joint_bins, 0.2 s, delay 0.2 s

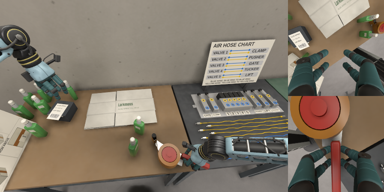R joints 68 64 -121 117 50 -40 95, 323 -225 50, 10 19 -98, 91 -42 1, 16, tips 19 -16 130, 19 16 130, -19 16 129, -19 -16 129. L joints 86 63 -79 83 -81 99 -98, 494 355 348, -10 -18 -98, -47 -86 20, 36, tips 19 26 131, 19 -26 131, -19 -26 131, -19 26 131. Torso joints 904. Base. Head 0 49. Camera 133 0 741, 66 0 -75, 0 -100 0

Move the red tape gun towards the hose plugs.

127 126 128 126 128 129 128 2 128 128 128 128 128 128 128 128 128 128 128 128 128 128 128 127 128 128 128 81 128 128 128 128 128 128 128 128 128 128 128 128 128 128 128 128 128 128
